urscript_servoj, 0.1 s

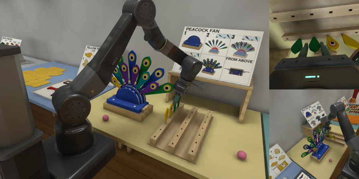R joints 25 49 71 13 68 59, 549 -250 110, -1 24 -97, -100 0 1, 42. Torso joints 418. Base. Camera -319 -504 557, 79 47 -40, 53 -85 3
servoj([0.4438, 0.8479, 1.2330, 0.2319, 1.1825, 1.0252])
rq_move(157)
set_torso([0.418])
set_base([0.000, 0.000, 0.0000])

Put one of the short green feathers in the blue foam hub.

servoj([0.4449, 0.8472, 1.2341, 0.2320, 1.1832, 1.0242])
rq_move(164)
